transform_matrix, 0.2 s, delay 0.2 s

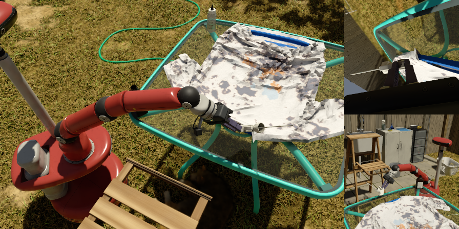R 746 -391 840, 69 -34 -64, -36 61 -71, 16. Camera 413 -899 1633, 13 63 -77, 96 -28 -7
matrix: -0.633 -0.358 0.687 0.746 -0.716 0.609 -0.342 -0.391 -0.296 -0.708 -0.642 0.840; gripper: 0.016

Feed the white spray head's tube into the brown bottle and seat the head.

matrix: -0.540 -0.536 0.649 0.723 -0.839 0.408 -0.360 -0.366 -0.072 -0.739 -0.670 0.864; gripper: 0.000
